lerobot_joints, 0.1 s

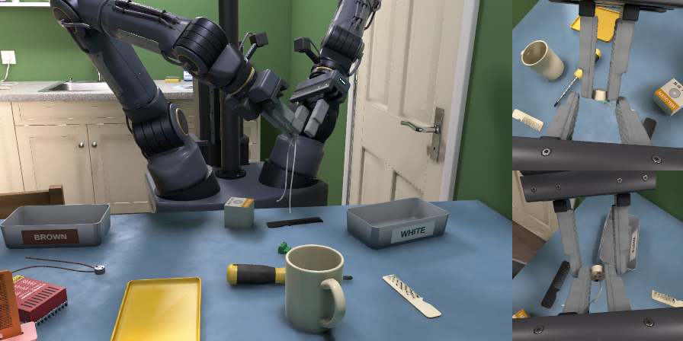R joints 22 22 48 99 12 56 78, 421 -7 1118, -2 75 -67, 89 32 34, 15. L joints -2 3 25 119 7 24 117, 418 15 1107, 47 -58 -67, -88 -32 -34, 40. Torso joints 502. Base. Camera 1216 -346 1304, -90 31 -30, 32 95 0
{"right_j1.pos": 22.1, "right_j2.pos": 21.8, "right_j3.pos": 48.1, "right_j4.pos": 99.1, "right_j5.pos": 12.4, "right_j6.pos": 56.2, "right_j7.pos": 78.3, "right_grip.pos": 14, "left_j1.pos": -1.6, "left_j2.pos": 3.1, "left_j3.pos": 25.4, "left_j4.pos": 119.4, "left_j5.pos": 7.0, "left_j6.pos": 23.8, "left_j7.pos": 117.4, "left_grip.pos": 36, "t1.pos": 501.7, "forward.pos": 0.0, "left.pos": 0.0, "turn_left.pos": 0.0}

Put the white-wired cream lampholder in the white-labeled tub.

{"right_j1.pos": 22.1, "right_j2.pos": 21.8, "right_j3.pos": 48.1, "right_j4.pos": 99.1, "right_j5.pos": 12.4, "right_j6.pos": 56.2, "right_j7.pos": 78.3, "right_grip.pos": 0, "left_j1.pos": -1.2, "left_j2.pos": 3.0, "left_j3.pos": 25.5, "left_j4.pos": 119.3, "left_j5.pos": 8.1, "left_j6.pos": 24.3, "left_j7.pos": 115.9, "left_grip.pos": 0, "t1.pos": 501.7, "forward.pos": 0.2, "left.pos": 0.0, "turn_left.pos": 0.0}
